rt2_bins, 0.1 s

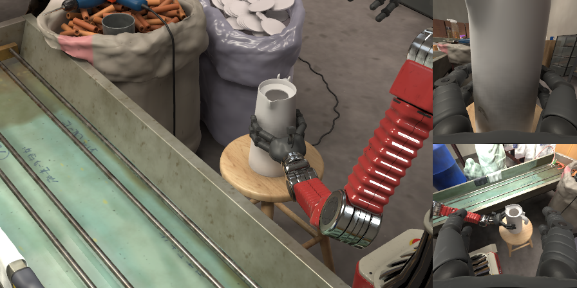R 460 26 927, 23 83 -51, 94 -33 -12, 126, tips 18 -74 147, 18 74 147, -18 74 147, -18 -74 147. L 543 208 593, 91 -39 10, -40 -92 1, 103, tips 18 61 147, 18 -58 147, -18 -60 147, -18 63 147. Camera -596 1289 1716, 63 -49 -61, -60 -80 2

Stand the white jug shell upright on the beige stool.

0 128 128 128 128 128 128 0 128 128 128 128 128 128 128 128 128 128 128 128 128 128 128 128 128 128 77 128 133 128 128 121 128 128 120 127 128 135 127
